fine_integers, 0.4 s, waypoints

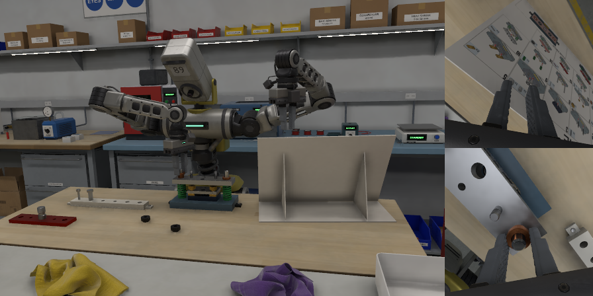R 297 3 125, 0 0 -100, 91 -41 0, 27. L 333 395 296, 0 0 -100, -66 75 0, 19. Base. Camera 1564 522 467, -95 -27 -19, -26 96 -4
29659,321,12518,-26327,-17120,-16,2697,33312,39500,29563,-11016,29375,43,1937,0,0,0

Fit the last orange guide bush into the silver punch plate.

29663,320,12519,-26324,-17121,-11,3797,33347,39500,29592,-11019,29379,47,1937,-3,-1,-3
